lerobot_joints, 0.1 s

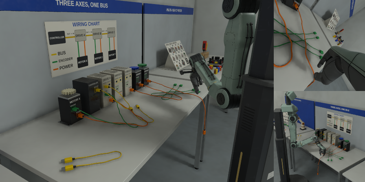R joints 13 -8 125 -24 -85 13, 455 -171 53, -14 -20 -97, 82 -58 0, 10, tips 20 35 148, 21 77 150, 8 52 90, -13 49 80. Torso joints 674. Base. Camera -560 838 521, 83 -45 -32, -48 -88 0
{"j1.pos": 13.2, "j2.pos": -7.9, "j3.pos": 124.6, "j4.pos": -24.2, "j5.pos": -85.0, "j6.pos": 12.6, "grip.pos": 9, "thumb_x.pos": 19.6, "thumb_y.pos": 35.5, "thumb_z.pos": 148.5, "index_x.pos": 21.1, "index_y.pos": 76.9, "index_z.pos": 150.2, "middle_x.pos": 8.2, "middle_y.pos": 52.3, "middle_z.pos": 89.9, "ring_x.pos": -13.5, "ring_y.pos": 48.6, "ring_z.pos": 80.0, "t1.pos": 674.1, "forward.pos": 0.0, "left.pos": 0.0, "turn_left.pos": 0.0}

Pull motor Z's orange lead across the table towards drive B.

{"j1.pos": 12.1, "j2.pos": -7.3, "j3.pos": 121.7, "j4.pos": -27.3, "j5.pos": -85.8, "j6.pos": 18.3, "grip.pos": 9, "thumb_x.pos": 19.2, "thumb_y.pos": 35.1, "thumb_z.pos": 148.4, "index_x.pos": 20.5, "index_y.pos": 76.9, "index_z.pos": 149.9, "middle_x.pos": 8.2, "middle_y.pos": 52.3, "middle_z.pos": 90.0, "ring_x.pos": -13.5, "ring_y.pos": 48.6, "ring_z.pos": 80.1, "t1.pos": 674.0, "forward.pos": 0.1, "left.pos": 0.0, "turn_left.pos": 0.0}
